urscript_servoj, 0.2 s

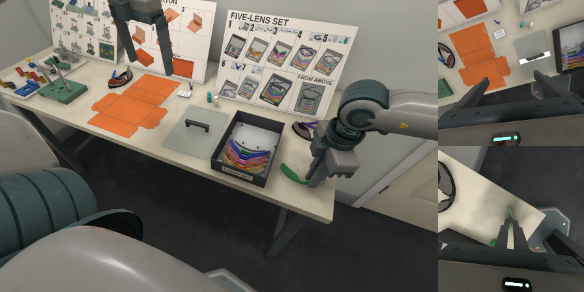R joints 94 20 -100 114 -90 81 -26, 499 -22 27, 0 0 -100, -87 -49 0, 13. L joints 137 73 -122 107 106 -99 32, 488 496 220, 0 0 -100, 0 -100 0, 128. Torso joints 583. Base. Camera 120 42 523, 54 33 -77, 52 -85 0
servoj([1.6409, 0.3521, -1.7429, 1.9901, -1.5742, 1.4074, -0.4549]) # right
rq_move(229) # right
servoj([2.3899, 1.2761, -2.1223, 1.8698, 1.8490, -1.7346, 0.5533]) # left
rq_move(0) # left
set_torso([0.583])
set_base([0.000, 0.000, 0.0000])

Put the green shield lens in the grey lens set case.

servoj([1.6443, 0.3527, -1.7500, 1.9920, -1.5746, 1.3998, -0.4538]) # right
rq_move(228) # right
set_base([0.000, 0.000, -0.0002])
